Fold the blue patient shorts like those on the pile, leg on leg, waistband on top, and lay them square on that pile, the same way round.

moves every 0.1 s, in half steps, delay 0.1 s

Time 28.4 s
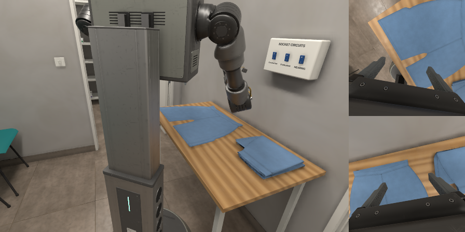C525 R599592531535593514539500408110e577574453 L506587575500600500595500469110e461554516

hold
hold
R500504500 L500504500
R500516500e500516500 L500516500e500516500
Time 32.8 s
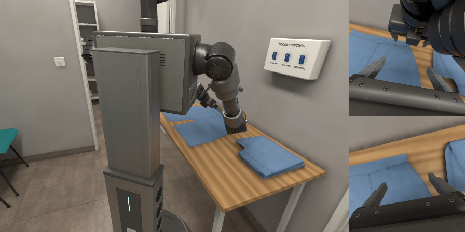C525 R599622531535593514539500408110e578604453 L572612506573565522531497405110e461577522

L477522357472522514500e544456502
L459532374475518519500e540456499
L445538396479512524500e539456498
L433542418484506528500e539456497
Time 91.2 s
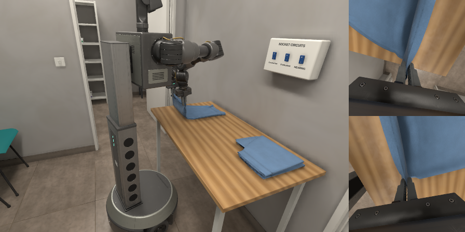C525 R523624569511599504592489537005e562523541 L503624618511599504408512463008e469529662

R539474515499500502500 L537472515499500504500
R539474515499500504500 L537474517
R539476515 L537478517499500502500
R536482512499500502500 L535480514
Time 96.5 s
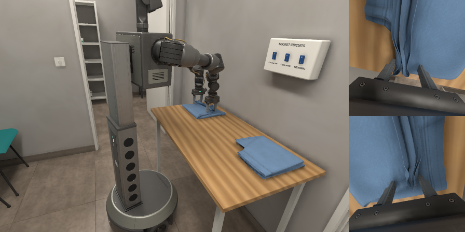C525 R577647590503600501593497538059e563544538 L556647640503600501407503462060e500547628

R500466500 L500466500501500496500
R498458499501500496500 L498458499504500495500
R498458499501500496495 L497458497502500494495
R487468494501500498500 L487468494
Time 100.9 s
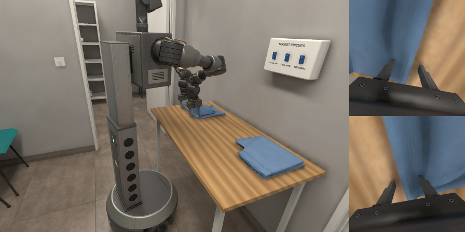C525 R544651577513599505592486537053e565547534 L528651618513599506408514463053e482548649

R508504503501500498492 L506502502501500498496
R508504503501500496500 L505502504
R506502502501500496495 L505502504501500498495
R508504503501500496500 L506502502501500496500
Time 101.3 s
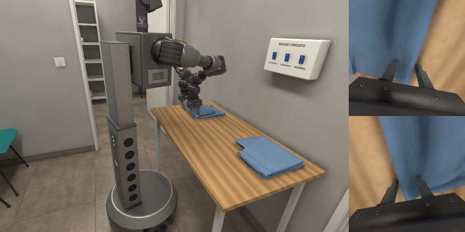C525 R545651577515599506591483537044e565547535 L529651619515599506409516463044e482548649

R506504502501500498495 L506504502501500496495
R508504503501500496500 L505502504501500496500
R506502502501500496495 L505502504501500496496
R508502503502500494500 L506504502501500496500
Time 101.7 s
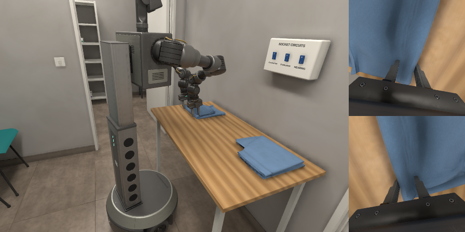C525 R546651578518598507591481537034e565547535 L530651619518598507409519463035e481548650

R506504502501500496495 L506504502501500496495
R506502500501500496500 L506502502501500496500
R508502501501500496495 L505502504501500496494
R509502503 L505502504
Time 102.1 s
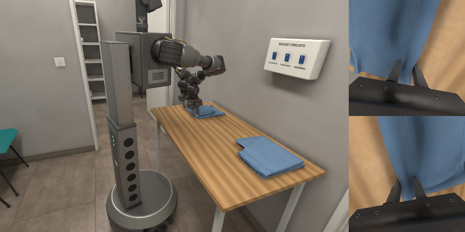C525 R547651578521597508590478537026e565547535 L531651619521597508410522463026e481548650

R508502503500502500494 L505502504500500500495
R508502503 L507502504
R508504501500500500495 L507502504502500501494
R510502501 L508502503
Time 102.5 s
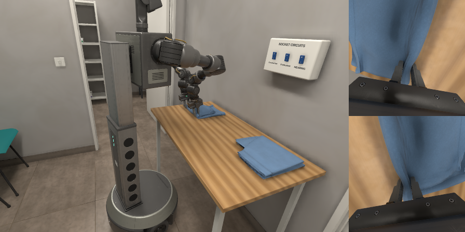C525 R548651579521597508590477537018e565547535 L532650620521597509410523463017e481548650

R510504501500500500491 L508504503500500500491
hold
R504508499499500502493 L502508505499500502494
R506508500497500501493 L502506505499500502494
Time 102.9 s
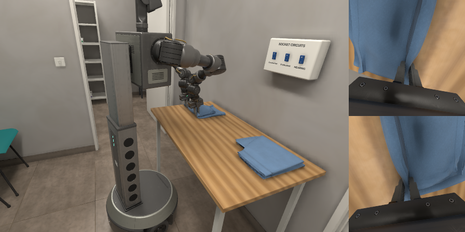C525 R548650579521597509590477537012e565546535 L533650620521597508410523464010e482548650

R506508500498500499494 L502508505499500502495
R506508500500502500494 L502508505500500500495
R505508498500502500494 L501506503502500501495
hold
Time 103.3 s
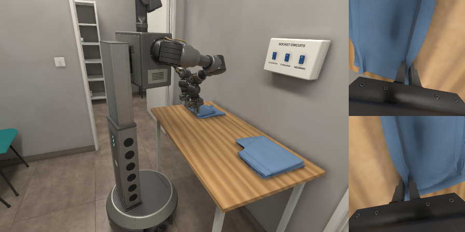C525 R549650579521597509590477536012e565546535 L533650620521597508410523464009e482548650

hold
hold
L501508504
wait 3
R507504498 L502504505
R509500499 L504500506
R510492501 L508492507
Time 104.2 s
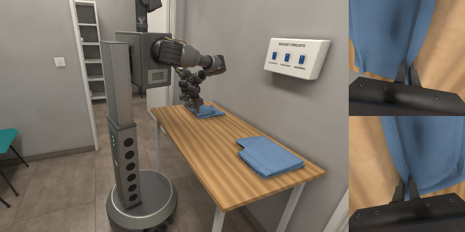C525 R549650579521597509590477537012e565546535 L533650620521597509410523464009e482548650

R512484502 L511484506
R514476503 L513476506e508474501
R516470503 L513470506
R516466503 L514464507
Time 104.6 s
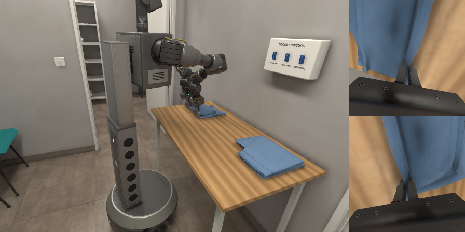C525 R552645580521597509590477536007e567542534 L536645621521597509410523464008e483543650

R517462506e506464502 L516462508501500498500
R517460506 L516460508
R515460505501500498500 L516460510
R517462506 L516462508
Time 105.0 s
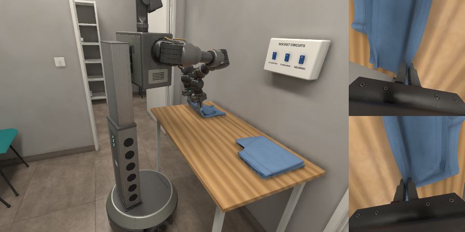C525 R555637582521597509590477536007e569535534 L540637623522597508410523464008e484538651

R517462506 L516462508
R516464503 L515464505
R513468505 L513468506
R511474504 L511472506501500498500
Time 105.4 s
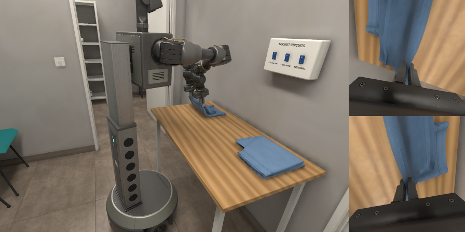C525 R559629583522597509590477536007e570530532 L543629624522597509410523464008e485533651

R509476503 L509476505
R508482501499500497500 L505482504
R504490499 L504490501
L502496501
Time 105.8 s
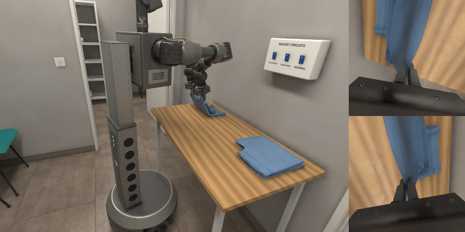C525 R560626583522597509590476537007e570527532 L544625625523597509410524464008e485530651

R500498500500500500500
hold
hold
R506482502501500498500 L503482503503500499500
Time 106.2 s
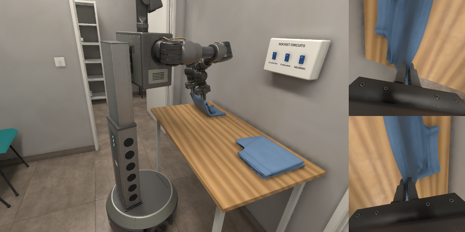C525 R560625584522597509590476537007e570527532 L545625625522597509410524464008e485530651

R511464504501500496500 L511464506503500497500
R514456503501500496500 L514456507501500496500
R514458503501500496500 L513456505501500496500e502468501
R515456505501500496500 L513456506503500497500e501466498
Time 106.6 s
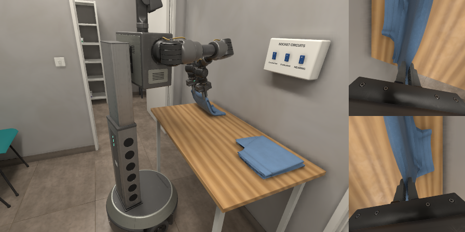C525 R563616585525596511589473536007e571521531 L548616626525596510411527464008e485525651

R513458505501500496500e498466499 L514456507504500495500e498470499
R513458505501500496500e496462499 L513458506e497472501
R515456505502500494500 L514456507501500496500e498468499
R514456503 L513456506501500496500
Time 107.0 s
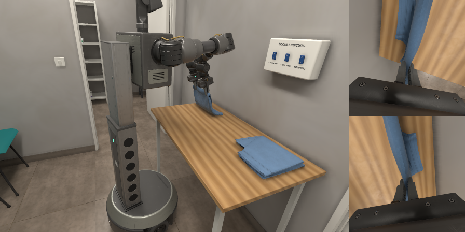C525 R566608586528595512588470536007e571513530 L550608628528595511411530465008e484518651

R514456503499500496500 L513456505502500494500
R513456505499500496500 L514456507
R511458504502500494500 L513458506503498497500
R504462501e492462497 L502462501503500497500
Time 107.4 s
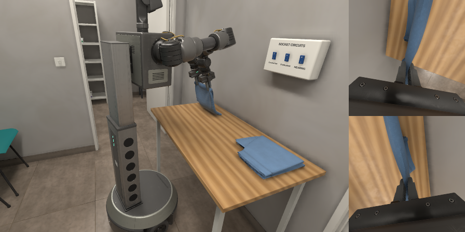C525 R569599587530594513587467536007e571507529 L553599629530595512412533464008e484513651

R493466496501500496500e484452503 L491466497501500496500
R486468493 L485468495501500496500
R483468494501500496500 L485466495501500496500
R486470493 L487468495501500496500
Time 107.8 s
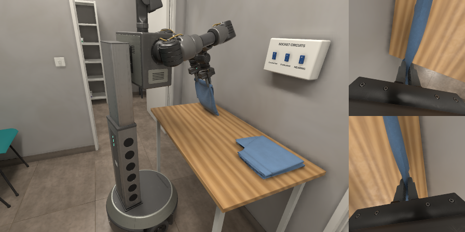C525 R566591586533593514586464535007e568499529 L551591628533594513413535465008e481509652

R487468494501500496500e485462499 L487468495503500497500
R487470494e478452503 L487470495
R486468493499502496500e480460502 L485468495501500496500
R486468493e485470499 L485468495
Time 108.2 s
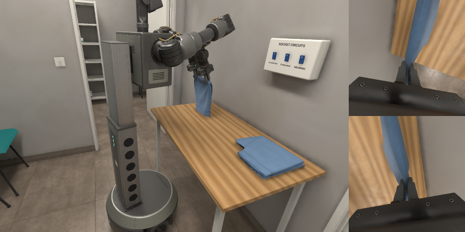C525 R564585585535593514586463535007e565491529 L548585627535593514414538465008e479504653

R486468493501500496500 L485468495501500496500
R487468494 L487468495
R487468494501500496500e482464498 L487468494503500497500
R487470494e473454499 L487470494
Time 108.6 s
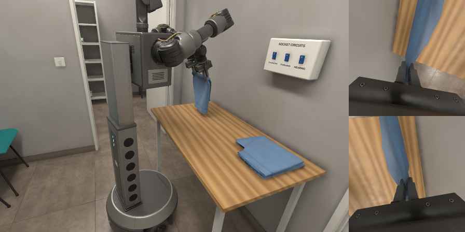C525 R561579584537592515585460534007e562485528 L545579625537592515415540466008e476500654

R486470493501500496500e475460498 L485470495501500496500e487464495
R486468493 L485468495e484452492
R486470493501500498500 L485470495501500498500e486460493
R493480496 L492480497503500499500
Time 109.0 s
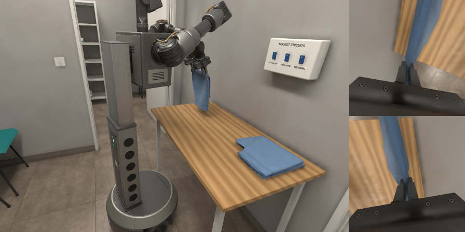C525 R558572583539591516584458534007e558478527 L542572624539591515416542466008e473492652

R499492497499500497500 L498494499
hold
hold
R500500500500500500500
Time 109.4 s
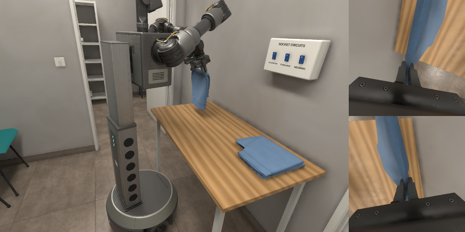C525 R558572583539591516584458534007e557477527 L542572624539591516416542466008e473491652

L498498499
hold
hold
hold
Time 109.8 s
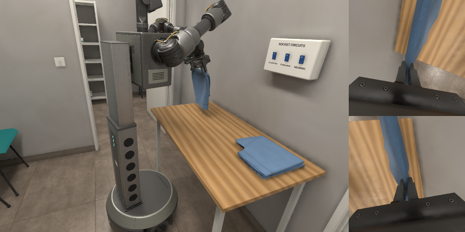C525 R558572583539591516584458534007e558477527 L542571624539591516416542466008e473491652

hold
hold
R499498497
hold
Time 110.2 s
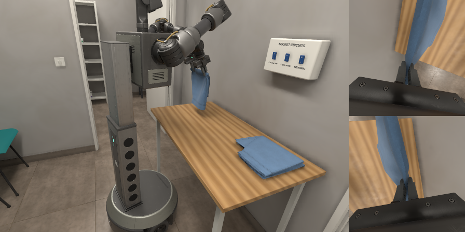C525 R558572583539591516584458534007e558477527 L542572624539591516416542466008e473491652

hold
hold
hold
hold
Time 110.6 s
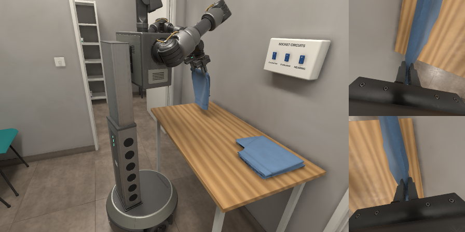C525 R558572583539591516584458534007e558477527 L542572624539591516416542466008e473491652

hold
hold
hold
hold
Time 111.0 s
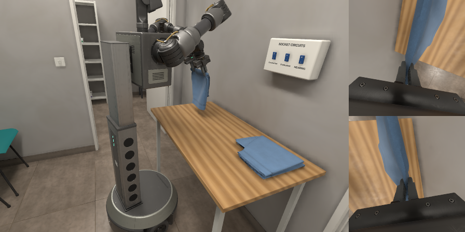C525 R558572583539591516584458534007e558477527 L542572624539591516416542466008e473491652

hold
hold
hold
hold
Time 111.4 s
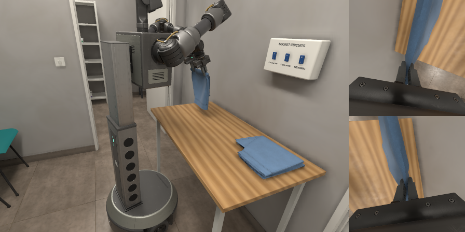C525 R558572583539591516584458534007e558477527 L542572624539591516416542466008e473491652

B500500498
B500500494
B500500487
B500500480
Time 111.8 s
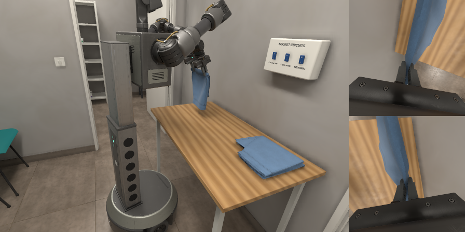C525 R559572581539591515585458533007e558477525 L544572623539591515415542468008e475491652

B500500474
B500500469
R501498496 L501498498 B500500463
L501498498 B500500457
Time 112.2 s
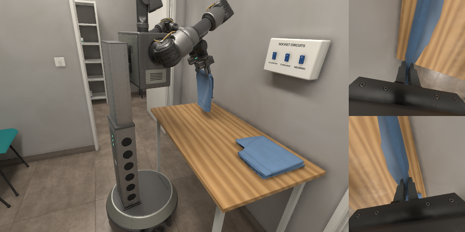C525 R565572568541591511588458523007e558477515 L555572611541591511412542477008e488491648

B500500451
B500500446
R499500496 B500500441
B500500438
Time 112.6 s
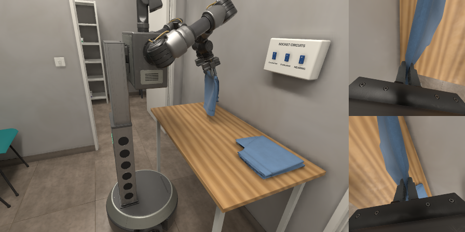C525 R572572550542591505590458510007e556477496 L568571594542591505410542490008e508491639

B500500433
R499498497 B500500430
L499498497 B500500427
B500500423
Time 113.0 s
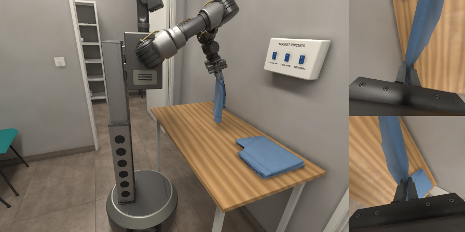C525 R576572518542591494590458489007e550477473 L583571562542591495410542512008e533491623

B500500420
R499498497 B500500419
B500500416
B500500415
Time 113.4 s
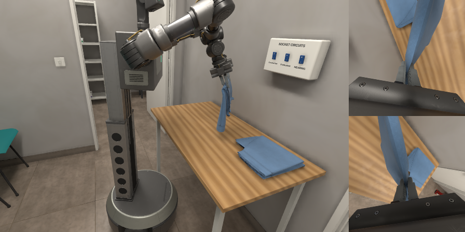C525 R572572486539591484584458467007e536477449 L590571526539591485416542533008e556491598

B500500415
B500500414
B500500414
R498498499 B500500415
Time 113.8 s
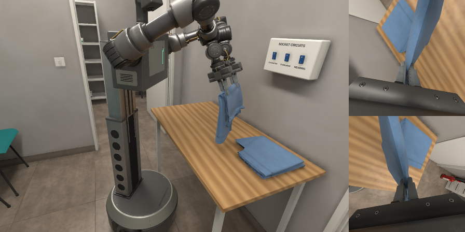C525 R560572454534591475573458446007e515477428 L587571489534591475427542554008e573491567

B500500417
B500500418
B500500421
B500500424
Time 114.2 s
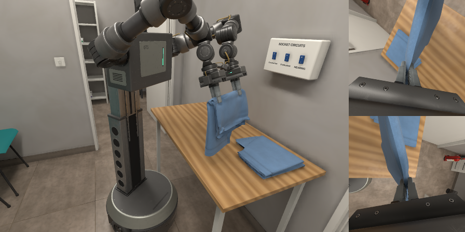C525 R544572431528591468560458432007e492477413 L578571459528591469440542568008e582491534

B500500426
B500500430
B500500434
B500500440
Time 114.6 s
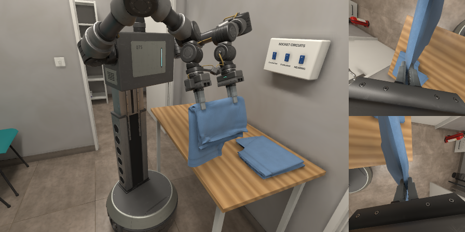C525 R523572411520591463544458421007e469477405 L563571432521591463456542579007e582491504

B500500443
L501500503 B500500448
R499498502 B500500454
R501498503 L501498503 B500500459
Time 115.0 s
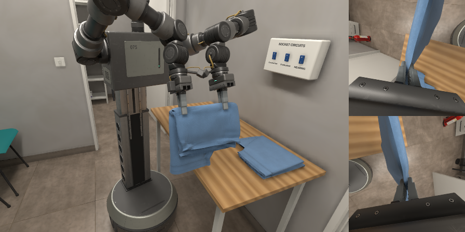C525 R505572400514591460531458415007e450477403 L548572414514591460469542585007e579491482

B500500466
L503498503 B500500471
B500500477
B500500483
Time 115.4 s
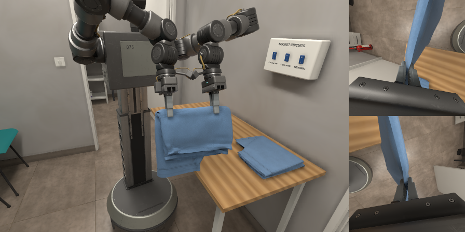C525 R494572395510591459522458412007e440477403 L537571405511591459478542588007e575491470

R501500503 L501500503 B500500490
hold
B506500500
B515500501
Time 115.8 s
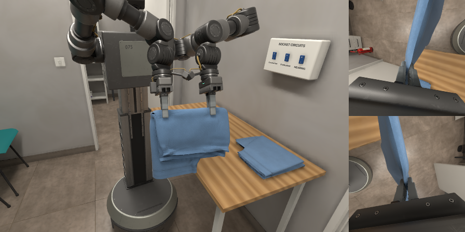C525 R493571394510591459521458412007e439477403 L537571403510591459479543588007e575491467

R501500496 B526500500
B536500500
B546500500
B553500500
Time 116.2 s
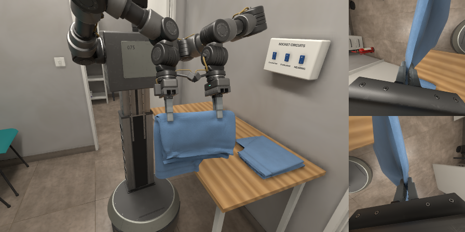C525 R499571381510591459521458412007e445477389 L543571390510591459479542588007e581491454

B559500500
B562500501
B565500501
B565500500
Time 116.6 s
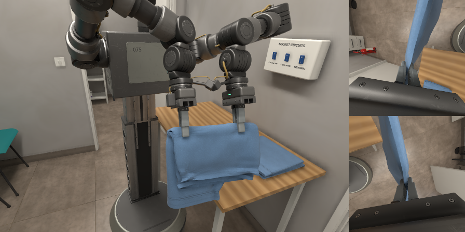C525 R512571357510591459521458412007e457477365 L555571366510591459479542588007e593491430

B563500500
B560500500
B554500500
B547500500
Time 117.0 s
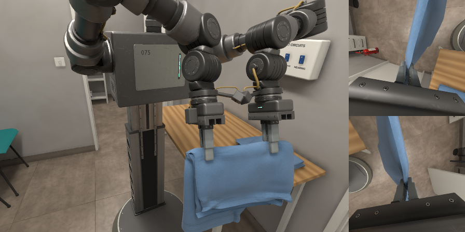C525 R524572333510591459521458412007e469477342 L567572342510591459479542588007e605491407

B539500500
B530500500
B519500500
B508500500
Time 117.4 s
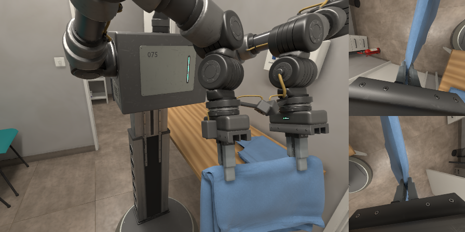C525 R530572320510591459521458412007e475477330 L573572329510591459479542588007e611491395

L497494508 B501500503
B499500510
B500500519
B500500526
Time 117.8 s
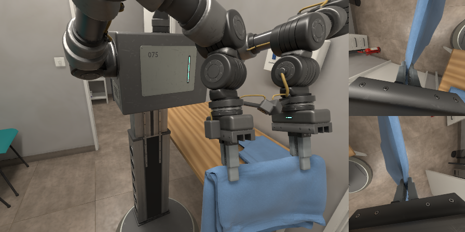C525 R532571323511591459524458413007e478477330 L575571334511591459476542587007e612491398

L507502498 B500500534
B500500540
R501498504 L501498504 B500500547
B500500553
